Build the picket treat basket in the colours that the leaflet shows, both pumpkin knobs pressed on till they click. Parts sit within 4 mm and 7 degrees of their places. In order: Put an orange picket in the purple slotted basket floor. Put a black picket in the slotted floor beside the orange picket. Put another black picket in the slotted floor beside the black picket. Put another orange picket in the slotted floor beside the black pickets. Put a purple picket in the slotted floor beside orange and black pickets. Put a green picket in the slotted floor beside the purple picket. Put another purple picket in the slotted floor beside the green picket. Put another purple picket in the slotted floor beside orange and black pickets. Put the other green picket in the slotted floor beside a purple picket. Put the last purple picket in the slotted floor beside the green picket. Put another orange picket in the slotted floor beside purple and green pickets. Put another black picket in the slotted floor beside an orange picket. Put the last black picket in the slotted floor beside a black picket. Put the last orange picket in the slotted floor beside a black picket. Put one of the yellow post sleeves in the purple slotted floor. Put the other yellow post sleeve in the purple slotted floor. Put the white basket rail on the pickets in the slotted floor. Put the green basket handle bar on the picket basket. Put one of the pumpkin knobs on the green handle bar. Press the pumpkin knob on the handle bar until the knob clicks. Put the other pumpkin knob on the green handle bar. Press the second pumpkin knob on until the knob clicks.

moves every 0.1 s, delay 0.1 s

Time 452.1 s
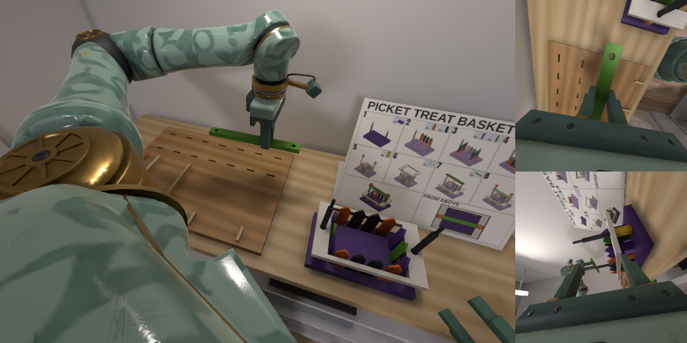C546 R586608273470500595500600500070e578599153 L509584350500600501469501405021e440536352 E554547

L541493461
L543495463
L545499465500500500500
L547500468e560505500
L548501469
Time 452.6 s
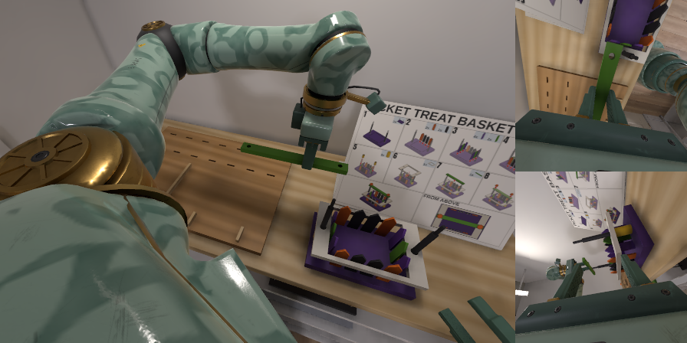C546 R587608274470500595500600500070e577599154 L532582330499600501469501405021e468536355 E554547

L547502469
L548502469
L548502469
L547502470
L542504473
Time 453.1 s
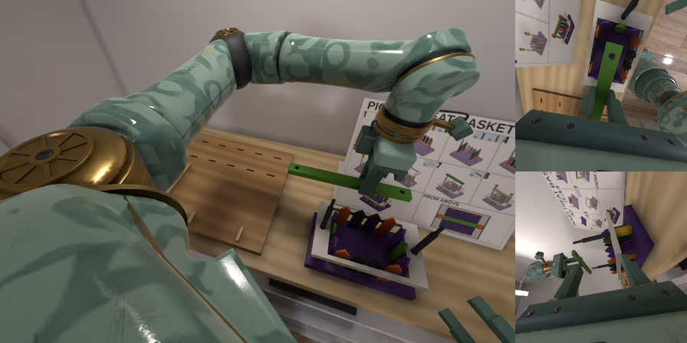C546 R587609274470500595500600500070e577599154 L556583315499600500469500405021e496537348 E554547

L534506478
L523508485
L513509492
L506509497
L502507499
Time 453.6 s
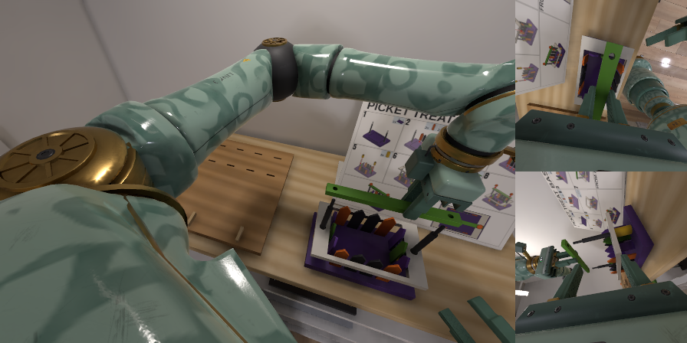C546 R587609274470500595500600500070e577599154 L570586306500600500469500405021e507539342 E554547

L500504499
hold
hold
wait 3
L500503500
L500506500
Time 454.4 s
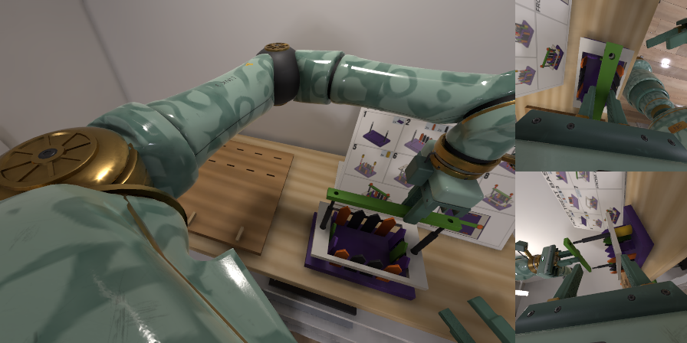C546 R587609274470500595500600500070e577599154 L570588306500600500469500405021e508540342 E554547

L500507500
L500506500
L500508499
L499512499
L499515500
